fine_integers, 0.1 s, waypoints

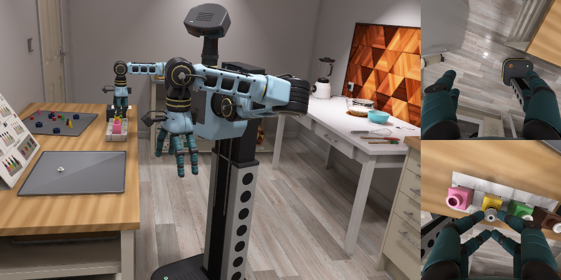R 203 -583 969, 0 0 -100, -8 -100 0, 18, tips 18 -17 130, 19 17 131, -19 7 128, -19 -7 128. L 388 419 1124, 0 0 -100, 0 -100 0, 112, tips 19 66 131, 19 -66 131, -19 -66 131, -19 66 131. Base. Camera 772 1170 1482, -51 -79 -33, -85 52 7
20281,-58262,96929,31347,-1281,23,1781,1812,-1680,13040,1857,1721,13076,-1857,665,12762,-1857,-719,12753,38785,41875,112359,31414,12,-29,11170,1857,6606,13106,1857,-6612,13103,-1857,-6612,13102,-1857,6607,13105,0,0,0

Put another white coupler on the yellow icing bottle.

20351,-58299,96033,31402,-1271,-28,334,1817,-904,12742,1857,360,12582,-1857,575,12681,-1857,-495,12670,38813,41900,112351,31411,12,-16,11170,1856,6606,13106,1857,-6612,13103,-1857,-6612,13102,-1857,6607,13105,16,60,5
